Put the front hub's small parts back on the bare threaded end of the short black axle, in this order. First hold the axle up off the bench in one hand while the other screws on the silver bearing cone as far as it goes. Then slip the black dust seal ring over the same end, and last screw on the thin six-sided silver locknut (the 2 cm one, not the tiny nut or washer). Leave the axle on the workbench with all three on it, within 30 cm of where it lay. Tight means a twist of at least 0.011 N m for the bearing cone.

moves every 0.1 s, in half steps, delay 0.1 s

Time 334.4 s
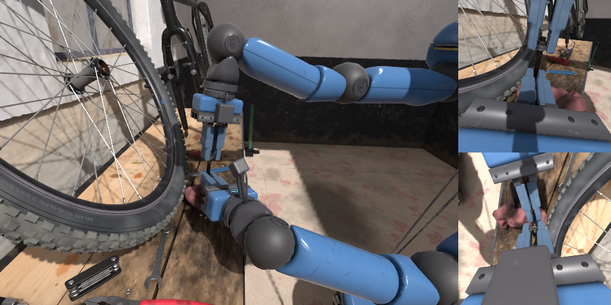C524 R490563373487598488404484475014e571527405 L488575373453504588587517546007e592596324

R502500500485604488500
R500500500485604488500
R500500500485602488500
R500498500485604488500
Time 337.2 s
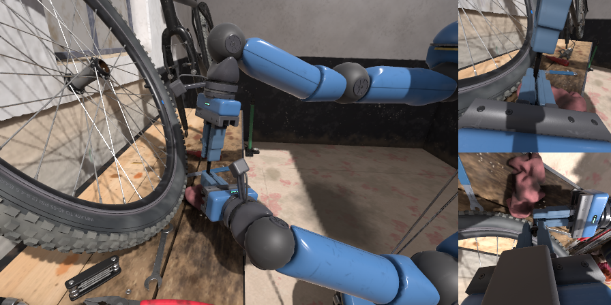C524 R490563373487599489558499419019e571526405 L488575372453504588587517546007e592596324

R500500502500492500500
R500500502505456505500
R502498502511418510500
R502498500515400512500
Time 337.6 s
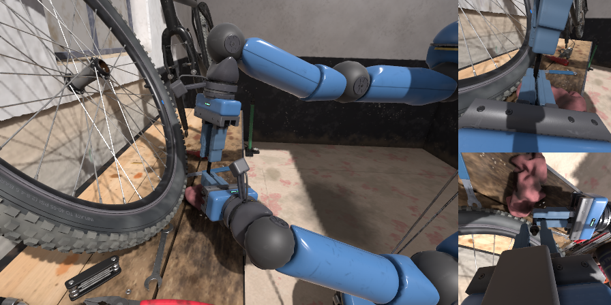C524 R490563373487599489569501428022e571525405 L488575373453504588587517546007e592596324

R500500500515396512500
R500500498515394512500
R502498500515394512500
R502498500515394512500
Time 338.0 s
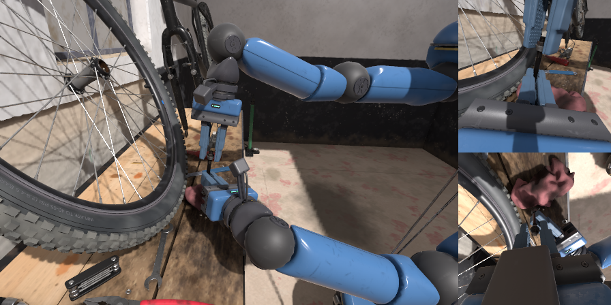C524 R490563373487599489599513497022e571525405 L488575373453504588587517546007e592596324

R500500500513396512500
R500500500513396512500
R502500502515396512500
R502498500515396512500
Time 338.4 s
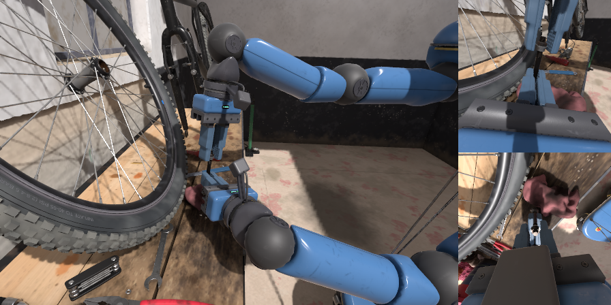C524 R490563373487598489570518570022e571526405 L488575373453504588587517546007e592596324

R500498500515394512500
R500498500515396512500
R502500500515396512500
R502500500515394512500
